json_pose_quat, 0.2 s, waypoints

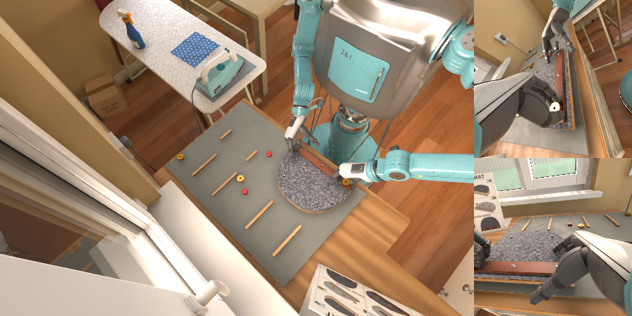R 385 13 56, 14 71 -70, 97 -23 -4, 67, tips 15 -12 123, 16 97 126, 6 44 75. L 379 197 66, 0 1 -100, -48 88 1, 18, tips 16 -30 123, 23 -62 124, 6 -65 124. Base. Camera 849 310 1043, -24 -41 -88, -72 69 -12
{"right": {"position": [0.385, 0.013, 0.056], "rotation": [0.257, -0.727, -0.565, -0.293], "gripper": 0.067, "thumb": [0.015, -0.012, 0.123], "index": [0.016, 0.097, 0.126], "middle": [0.006, 0.044, 0.075]}, "left": {"position": [0.379, 0.197, 0.066], "rotation": [0.004, -0.248, 0.969, 0.007], "gripper": 0.018, "thumb": [0.016, -0.030, 0.123], "index": [0.023, -0.062, 0.124], "middle": [0.006, -0.065, 0.124]}, "base": [0.000, 0.000, 0.000]}

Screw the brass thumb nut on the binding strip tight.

{"right": {"position": [0.383, 0.012, 0.049], "rotation": [0.265, -0.732, -0.561, -0.281], "gripper": 0.065, "index": [0.013, 0.092, 0.127], "middle": [0.006, 0.043, 0.075]}, "left": {"position": [0.380, 0.196, 0.065], "rotation": [0.000, -0.100, 0.995, 0.005], "gripper": 0.003, "thumb": [0.017, -0.046, 0.118], "index": [0.022, -0.058, 0.122], "middle": [0.006, -0.056, 0.121]}}
